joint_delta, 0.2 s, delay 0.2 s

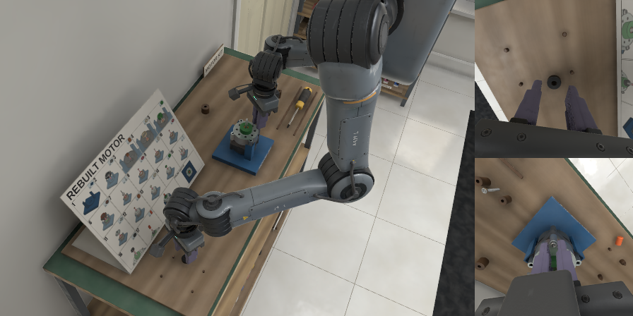R joints -12 -1 -25 103 -69 -96 -140, 250 -29 136, 0 0 -100, -81 59 0, 13. L joints -18 -6 36 97 -30 -78 -121, 252 408 58, 0 0 -100, 91 -41 0, 37. Torso joints 651. Base. Camera -37 849 1087, 23 -59 -78, -90 -44 6

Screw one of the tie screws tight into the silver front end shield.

R523527471477496530410492 L500500501500500500500500 B500500500
